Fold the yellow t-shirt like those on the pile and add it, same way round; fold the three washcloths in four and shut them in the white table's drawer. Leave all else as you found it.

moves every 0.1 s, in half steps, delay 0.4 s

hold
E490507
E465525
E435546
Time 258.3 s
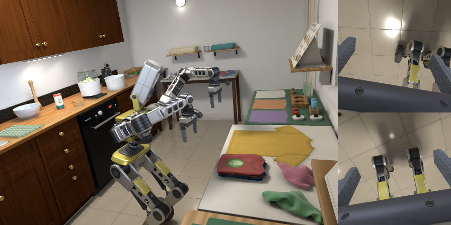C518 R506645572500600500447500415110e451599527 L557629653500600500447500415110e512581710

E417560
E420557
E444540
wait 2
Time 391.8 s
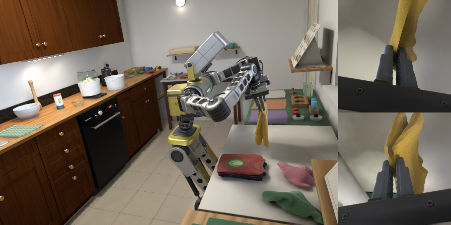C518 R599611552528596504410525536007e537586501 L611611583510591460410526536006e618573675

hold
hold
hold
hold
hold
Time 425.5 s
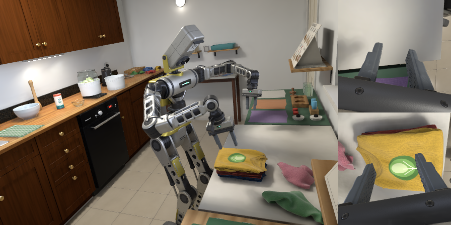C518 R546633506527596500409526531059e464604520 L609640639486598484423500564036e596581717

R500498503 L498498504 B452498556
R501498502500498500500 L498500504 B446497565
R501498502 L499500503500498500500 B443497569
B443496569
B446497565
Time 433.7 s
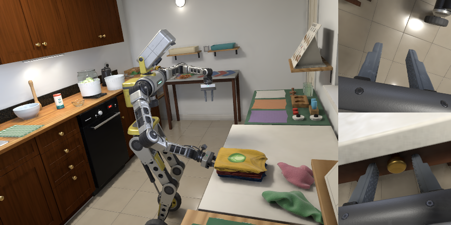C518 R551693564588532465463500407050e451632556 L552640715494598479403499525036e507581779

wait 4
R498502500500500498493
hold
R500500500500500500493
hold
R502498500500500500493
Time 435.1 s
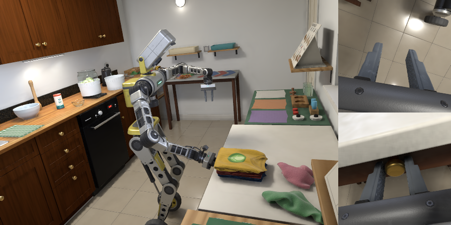C518 R552693564588531465463500407029e452633557 L552640715494598479403499525036e507581779

R501500504500500500493
R501500504500500500504
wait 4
R499500504
R495500505
R492500508
R490500509
R488500509
R488500509
R484500510
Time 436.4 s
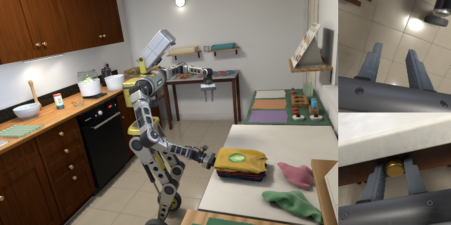C518 R552693564588531465463500407028e452633557 L552640714494598480403499525036e507581779

R482500510
R480500511
R476500512
R473500515
R471500515
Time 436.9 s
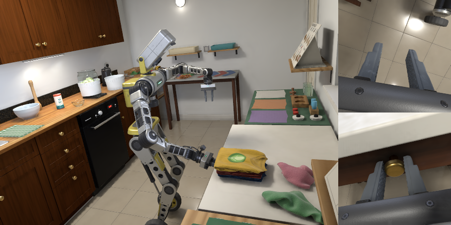C518 R548693565588531465463500407028e450632556 L552640714494598480403499525036e507581779

R469500516
R465500517
R463500517
R459500518
R458500520
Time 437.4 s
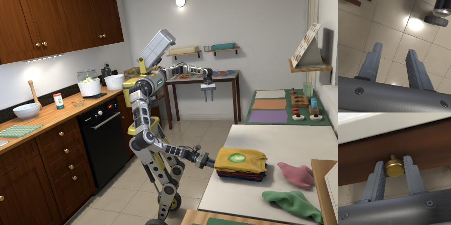C518 R542693567588531465463500407028e446632555 L552640714494598480403499525036e507581779

R456500521
R456500521
R454500521
R454500521
R454500521
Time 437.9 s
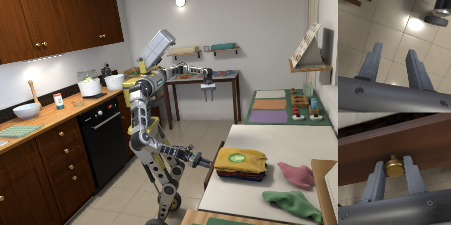C518 R531693571588531465463500407028e440632554 L552640714494598480403499525036e507581779

R454500521
R454500521
R454500521
R455500519
R459500518
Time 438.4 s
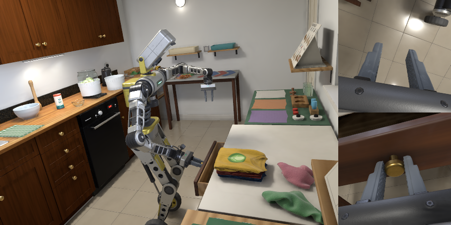C518 R520693576588531465463500407028e434631554 L552640714494598480403499525036e507581779

R461500518
R463500517
R467500516
R468500514
R470500513
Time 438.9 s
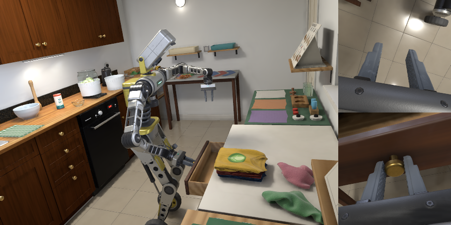C518 R508693580588531465463500407028e428630554 L552640715494598479403499525036e507581779

R474500512
R478500511
R482500510
R481500509
R483500508
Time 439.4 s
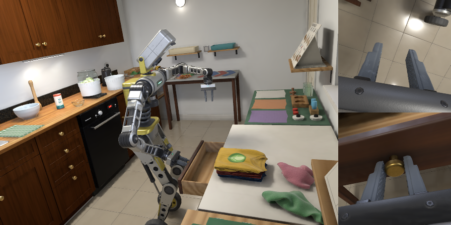C518 R501693583588531465463500407028e425630555 L552640715494598479403499525036e507581779

R485500508
R487500507
R489500507
R491500506
hold
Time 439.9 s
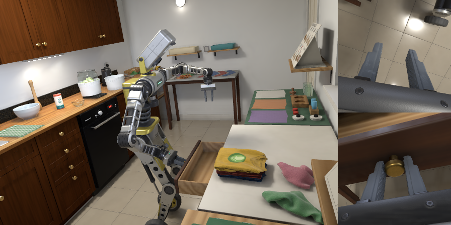C518 R496693585588531465463500407028e423630555 L552640715494598479403499525036e507581779

hold
hold
R500500500
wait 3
R500500500500500500522
hold
hold
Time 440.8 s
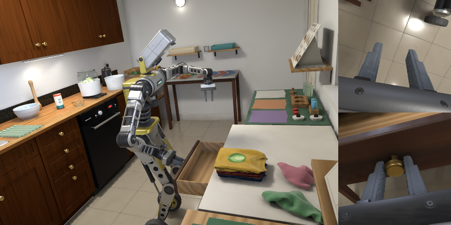C518 R494693586588531465463500407028e422630556 L552640715494598479403499525036e507581779

hold
hold
R499500502
R497500503500500500490
hold
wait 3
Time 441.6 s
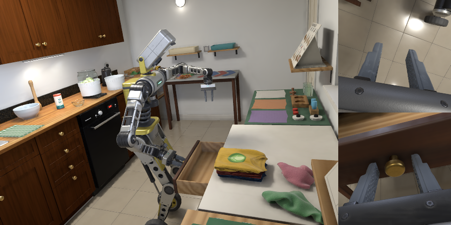C518 R494693586588531465463500407050e422630556 L552640715494598479403499525036e507581779

R500500500
R500500500500500500510
R498500500
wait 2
R498500500500498500500
R497500503500498502500
R493498504501498506500
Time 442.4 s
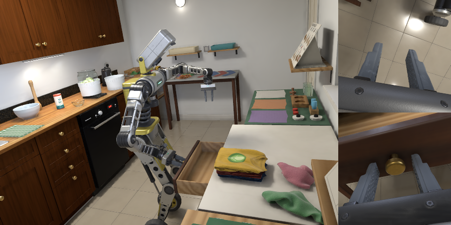C518 R494693586588531465463500407050e421630556 L552640715494598479403499525036e507581779

R487496505503496505500
R482496504503496505500
R479494505501496506500
R477492508501496506500
R479490507501496506500
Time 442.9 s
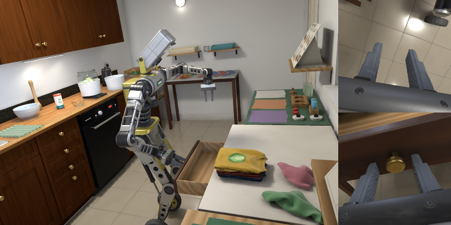C518 R493693587588534466464500407050e421629555 L552640715494598479403499525036e507581779

R482490504502496508500
R488490501502492510500
R496486499501488512500
R499482496501484514500
R499478496502482516500
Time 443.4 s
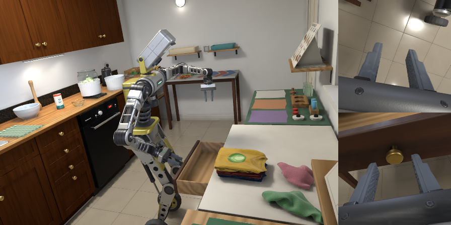C518 R487691589587539470468500405050e419625552 L552640715494598479403499525036e507581779

R501474496502480518500
R501472496502480518500
R501468494500480518500
R501466494500480518500
R501464494502480518500
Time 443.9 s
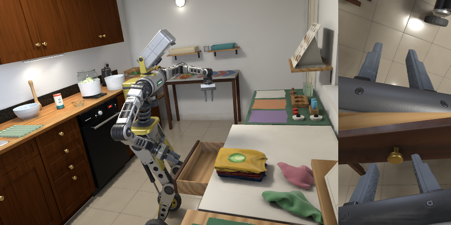C518 R486686588584551483481498402050e420615545 L552640715494598479403499525036e507581779

R501464494502478518500
R502464493500478518500
R502464493500478518500
R502468493498476517500
R502470493495474515500
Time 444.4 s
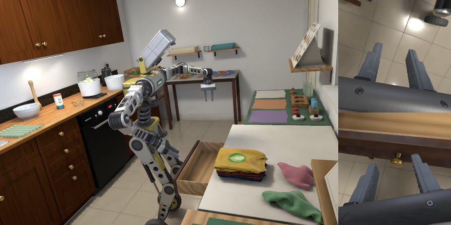C518 R486678587577564498499498400050e422596538 L552640715494598479403499525036e507581779

R506470492493472512500
R508470492490470511500
R512472491490470511500
R514472488490470511492
R518472488490470511500
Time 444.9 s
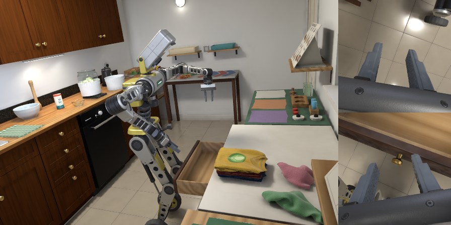C518 R486668585562577514524498403050e424575536 L552640715494598480403499525036e507581779

R520474489490472511500
R522476489490472511500
R524474488492472510500
R526474488492474508500
R526476488492474508500
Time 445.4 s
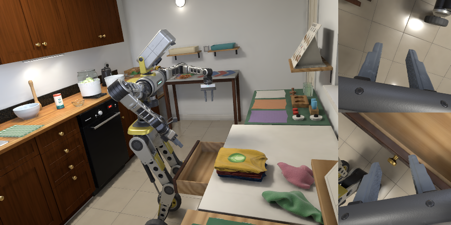C518 R490660582549584522551493414042e429559537 L552640715494598480403499525036e507581779

R524478488494476508500
R524480488494478508500
R526480488492478508500
R526482488492478508500
R526482490493480506500
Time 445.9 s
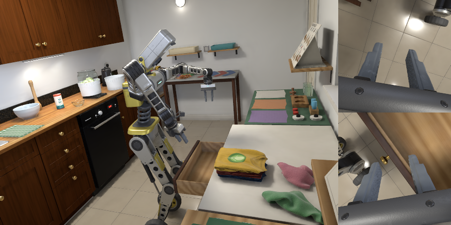C518 R496653579535590526571493430042e449540546 L552640715494598480403499525036e507581779

R524482490495480505500e517486521
R522484489495480505500e503496505
R521484487493482506500e500498502
R522484489493484506500e503500503
R522486489495484505500e504502501
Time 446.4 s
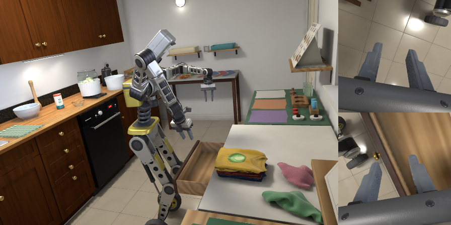C518 R503648576523594526584494447042e463530558 L552640715494598480403499525036e507581779

R522488489495486505500e506504499
R522488491495486505500e506504499
R520486491495486505500e508504500
R520486491495486505494e509504502
R520488491495486505500e509504502
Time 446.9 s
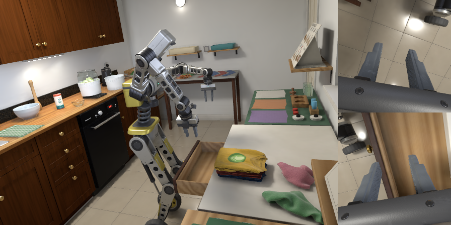C518 R509644572513596524592497462042e464529559 L552640715494598479403499525036e507581779

R517490492497488505500e508506500
Re504502499
hold
hold
hold
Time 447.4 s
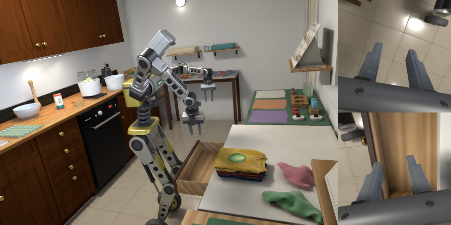C518 R515640570505598521597500474036e466530559 L552640715494598480403499525036e507581779

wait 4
R502500501
hold
hold
hold
B500500501
B501500506
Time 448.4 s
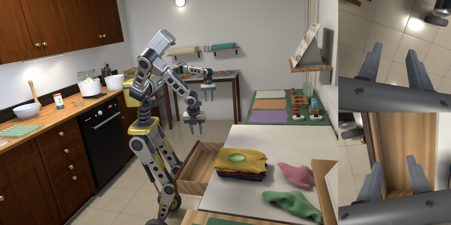C518 R515640569505598521597501475036e467531559 L552640715494598479403499525036e507581779

B502500514
B504500522
R500500502 B505500530
R500500502500498500500 L500500502 B507500538
L498500502 B508500545
B509501551
B509501557
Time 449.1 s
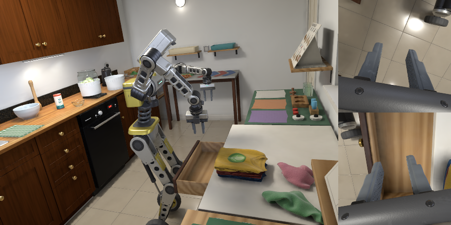C518 R520640572504598521598501479036e472531560 L551640719495598479402499521036e504581781

R502500502 B510501563
B511500568
B512500573
B513501576
L500500502 B514501579
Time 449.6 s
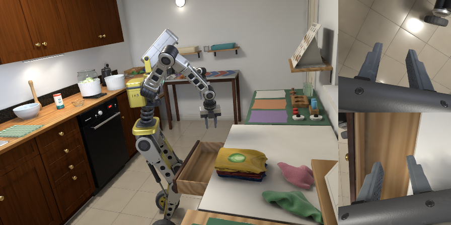C518 R540640587500598521600501498036e494531566 L544640737499598479400499503036e486581790

B514501581
B514501582
L498500499 B514501582
B514501582
B513501581
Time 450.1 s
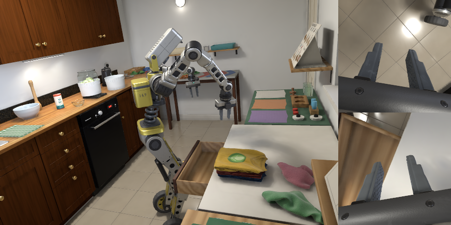C518 R564640617494598520597501526036e527531584 L527640761505598479403499476036e456581796

B513501579
B513501576
B512501572
B511501568
B510501563
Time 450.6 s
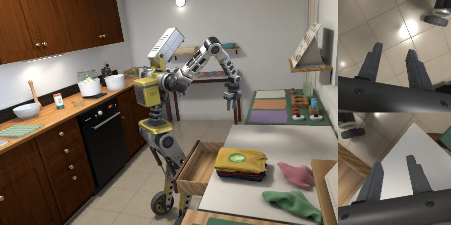C518 R581640656488598517584501554036e555531614 L501640782511598481415499447036e422581794

B510501557
L503500500 B509500550
B507500544
R500500497 B506500537
B505500529
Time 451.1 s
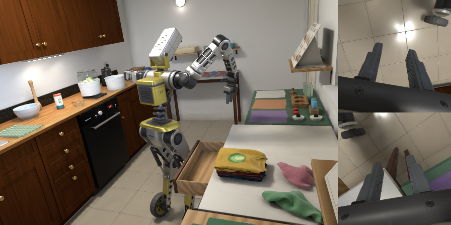C518 R584640693484598514567501575036e571531645 L473640793515598485433499426036e395581783

B504500521
B502500513
R501500497 L502500499
B503500501
B509500500
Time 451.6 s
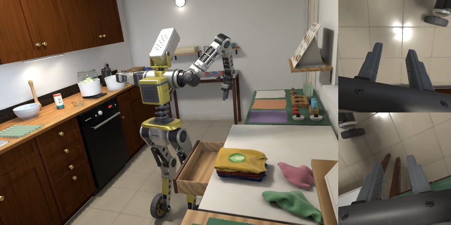C518 R582640714482598511554501584036e576531665 L457640796518598488445499416036e381581774

B517500500
B523500500
B529500500
B535500500
B541500500
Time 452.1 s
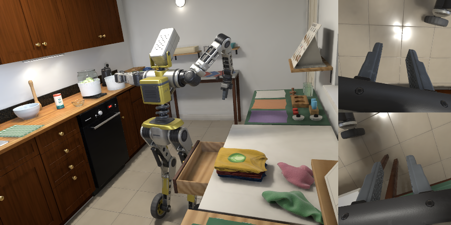C518 R582640718482598511552500585036e578531669 L455640797518598488447499415036e380581774

B547500500
B551500500
B556500501
B560500501
B563500500
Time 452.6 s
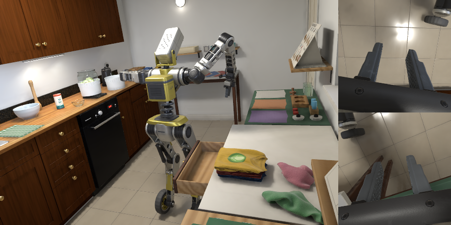C518 R591640732482598511552501585036e587531683 L464640812518598488447499415036e389581788

B566500500
B569500500
B570500500
B571500500
B572500500
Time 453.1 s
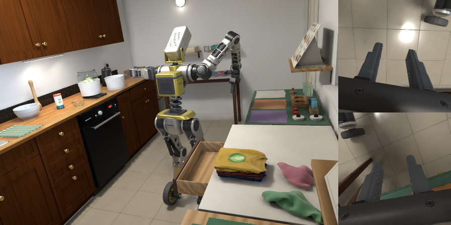C518 R608640759481598511552501585036e603531710 L481640838518598488447499415036e406581815

B573500500
B572500500
B571500501
B569500501
B566500500
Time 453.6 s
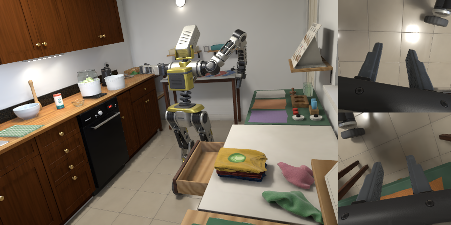C518 R628640792482598511552501585036e623531743 L501640871518598488447499415036e426581847

B563500500
B559500500
B555500500
B551500500
B546500500
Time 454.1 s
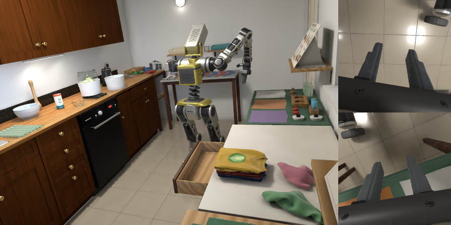C518 R648640825481598510552501586036e644531776 L521640904518598488447499415036e446581880

B541500500
B535500500
B529500500
B522500500
B516500500
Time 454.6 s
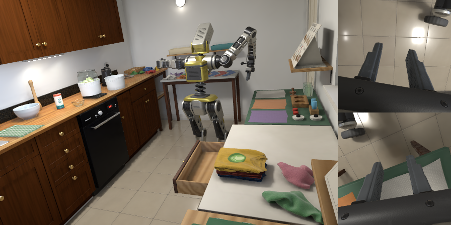C518 R664640850481598510552501586036e659531801 L537640929518598488447499415036e462581905

B509500500
hold
B501500495
B502500488
B504500481
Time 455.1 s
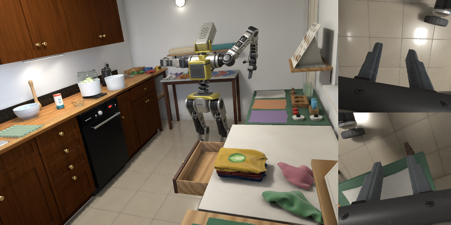C518 R672640862481598510552501586036e667531813 L544640941518598488447499415036e469581917

B505500474
B506500466
R502500499500502500500 L503500501 B507500459
R502500499 L503500500 B508500453
B510500447
